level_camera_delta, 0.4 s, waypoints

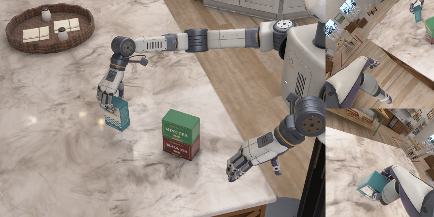R -218 1002 1274, 0 100 0, -51 0 -86, 44, tips 16 19 124, 21 78 125, 4 77 125, -13 76 121, -27 74 109. L 199 821 756, 0 100 0, 100 0 -6, 96, tips 15 12 123, 21 -106 124, 4 -106 125, -13 -107 122, -28 -104 102. Camera 2072, -3 63 78, 100 4 0

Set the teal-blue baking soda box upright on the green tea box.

R558413477500497500485t500534489i500478495m500490498r500496499l500499500 L501500500
